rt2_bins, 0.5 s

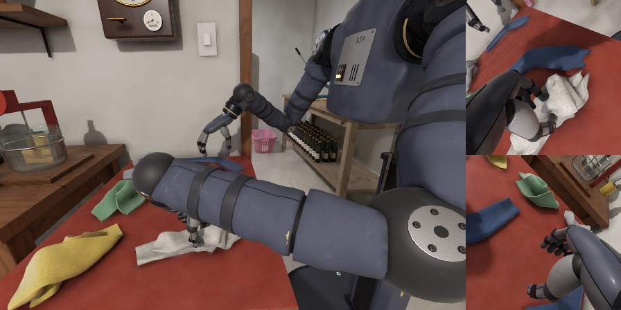R 467 -170 908, 0 -1 -100, 98 18 0, 66, tips 15 6 124, 21 87 125, 4 87 125, -12 88 121, -27 88 110. L 493 155 827, 0 0 -100, 18 98 0, 21, tips 15 -22 124, 15 -72 126, 7 -43 74, -10 -40 66, -22 -39 60. Base. Camera 417 548 1161, -1 -94 -35, -100 2 -3

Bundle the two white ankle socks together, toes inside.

0 128 128 128 128 128 128 79 128 128 128 128 128 128 128 128 128 128 128 128 128 128 128 128 128 133 128 128 128 183 129 131 128 128 125 128 128 128 128 128 128 128 128 128 128 128 128 128
